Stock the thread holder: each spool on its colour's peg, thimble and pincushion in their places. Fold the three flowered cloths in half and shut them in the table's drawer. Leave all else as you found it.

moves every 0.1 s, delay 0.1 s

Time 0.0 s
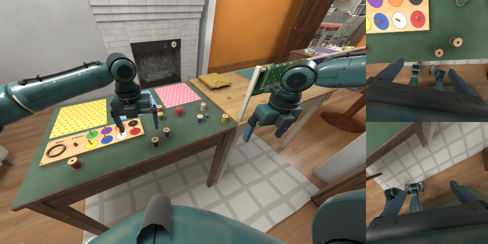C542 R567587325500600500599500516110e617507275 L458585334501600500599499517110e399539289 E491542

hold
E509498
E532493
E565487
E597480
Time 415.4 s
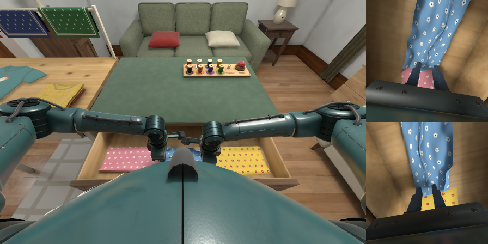C552 R520639303500600500498500600024e593563299 L476638309500600499502499400030e405562298 E500552

R500504497 L500503495
R500505498 L499505496
R500507499 L500507498
R500507499 L500507499
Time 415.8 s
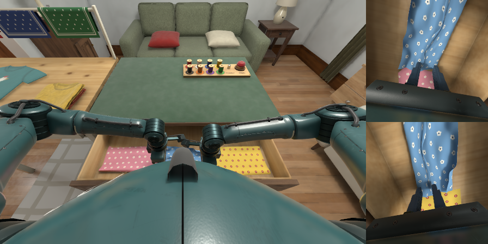C552 R520641301500600499498501600024e593564299 L476639307500600499502499400030e404563298 E500552

R500506500 L500506500
R500505500 L500506500
R500504500 L500504500
R500503500 L500502500
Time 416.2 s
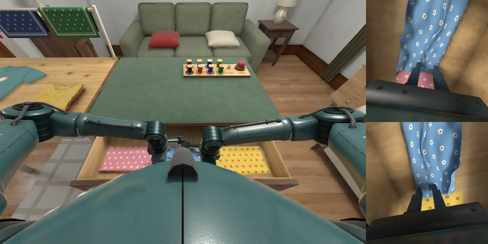C552 R520644301500600499498501600024e592566298 L476642307500600499502499400030e405564297 E500552

L500501500
L500501500
hold
hold
L500500500500500500497
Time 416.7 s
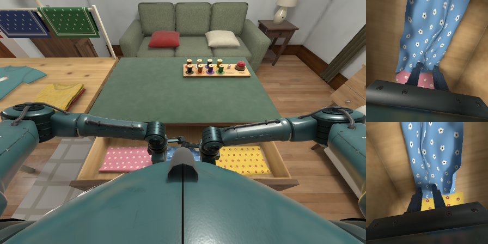C552 R520644301500600499498501600024e592566298 L476643307500600499502499400030e405564297 E500552

L500500500500500500496
R500502500 L500502500
R500504500 L500504500
R500505500 L500505500
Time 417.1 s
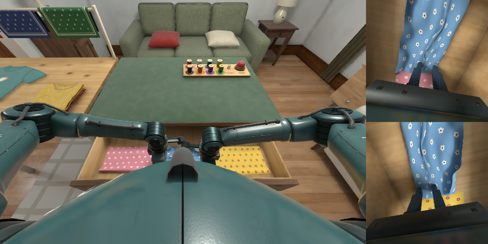C552 R520645301500600499498501600024e592566298 L476643307500600499502499400026e405565297 E500552

R501506500 L500505500
L500506500500500500503
hold
hold
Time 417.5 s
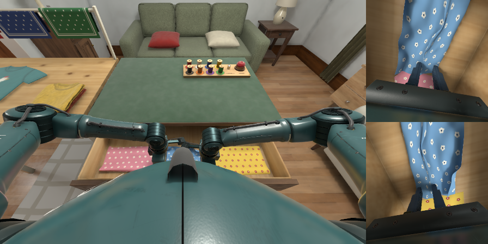C552 R520645302500600500498500600024e592567299 L476644307500600500502500400028e405565298 E500552

R500505499 L500505500
hold
hold
L500504500
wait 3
L500504500500500500500
R501505499500500500500 L500505500501500500500
R501505499502500500500 L500505500502500500500
R500506499503500500500 L500505500503500500500
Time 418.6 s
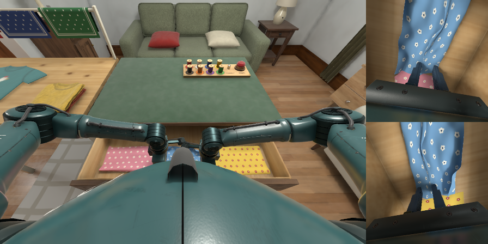C552 R520645302500600501498499600024e592567298 L476644307500600501502501400028e405565297 E500552

R501506499502500500500 L500506500503500500500
R501506499501500500500
L500506500
hold
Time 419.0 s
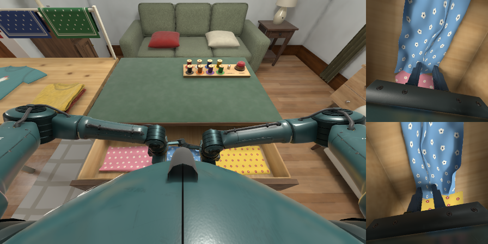C552 R520645302499600504498496600024e593567298 L476644307500600504502504400028e405566297 E500552

L500505500
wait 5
R501506499499500499500 L500506500499500500500
R501506499498500499500 L500506500498500500500
R500506500498500500500
L500506500
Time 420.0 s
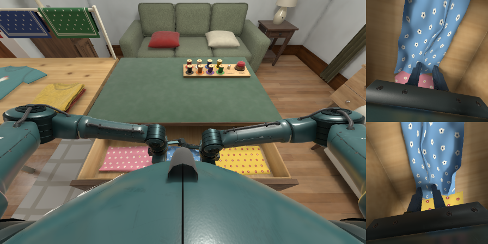C552 R520645302500600503498497600024e592567298 L476644307500600502502502400028e405565297 E500552

R501507499
hold
L500507500
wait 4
L500506500499500500500
R501507500499500500500
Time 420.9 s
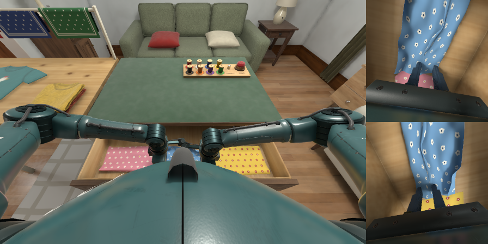C552 R520645302500600502498498600024e592567298 L476644307500600502502502400028e405565297 E500552

hold
L500507500
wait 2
R501507500499501499505 L500507500499500500504
L499507501
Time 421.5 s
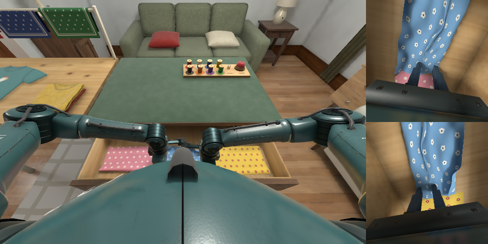C552 R520645302500600501498499600024e592567298 L476644307500600502502502400028e406565297 E500552

R502507501500500500506 L499507502500499500506
R503507502 L499507503
R503507502499500499504 L498506503499500500505
R504507503 L498507503
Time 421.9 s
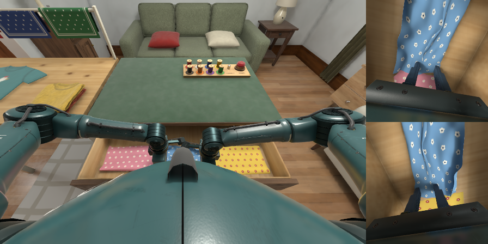C552 R520645302499600501498499600032e592567298 L476644308500600501502501400036e406565298 E500552

R504507502500500499505 L498507502500500501504
R504507502 L498507503
R504507502 L497507502
hold
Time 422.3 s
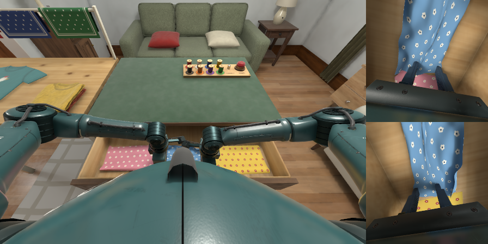C552 R520645303500600501498499600040e593566298 L476644309500600501502501400044e406565298 E500552

R504508501
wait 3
R504508501499500499505 L497507501500500501504
L497507502
R504507502500501499505 L497508502500500501505
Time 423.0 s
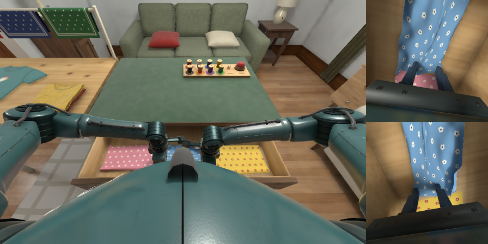C552 R520645304499600500497500600044e593566298 L476644309500600501502501400047e406565298 E500552

R503507503 L497507502
R503507503499500499504 L497507501500500501505
R503508503 L497508502
R503508503500500499505 L497508502500500501504
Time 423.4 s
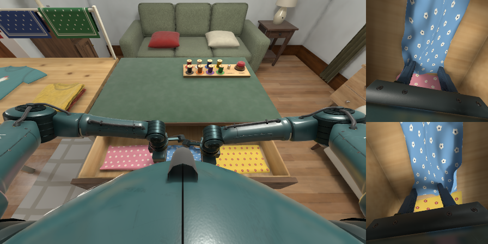C552 R520645304499600500498499600051e593566298 L476644310500600501502501400056e406565298 E500552

R503507503 L497507502
R503507502500501499505 L497507502500500501505
R503507503 L497508502
R503508502 L497508502
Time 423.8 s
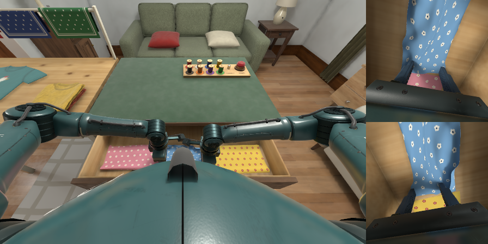C552 R520645306499600501498499600060e593566299 L476644311501600500502500400064e406565298 E500552

hold
R503507501 L497507501
hold
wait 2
R503507500500500499503 L497507500500500501504
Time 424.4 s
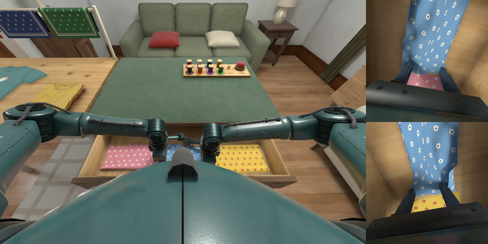C552 R520645306499600501498499600060e593566299 L476644312500600501502501400064e406565298 E500552

R503508501 L497508501
R503508501500500499505 L497508501500500501505
R503507501 L497507502
R503507501500500499503 L497508502500500501504
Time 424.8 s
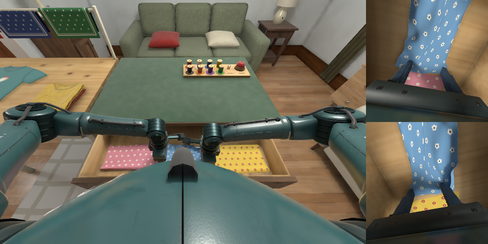C552 R520645306500600501498499600065e593566299 L476644312500600500502500400071e406565298 E500552

R504508502 L497507502
R504508501500500500503 L497507502500500501504
R504508502 L497507503
R504507501 L497508502
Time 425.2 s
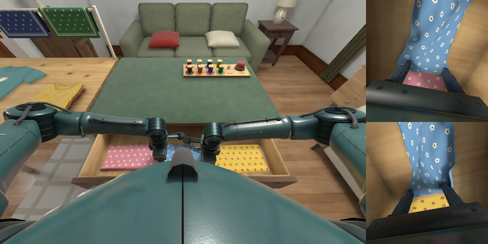C552 R521645307499600500498500600070e593566298 L476644313500600500502500400077e406565298 E500552

hold
hold
L497507501
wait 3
R504508500
hold
R504506500 L497506501
R503505500 L497504501
R503502500 L497501501
R503498500 L497497501
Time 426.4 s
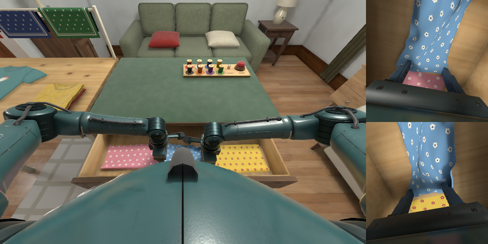C552 R521645307499600500498500600070e593566298 L476644313500600500502500400078e406565298 E500552

R502494500500500499500 L499493500
R499491500 L501490500
R498490501 L502489499
R498490501 L502490499
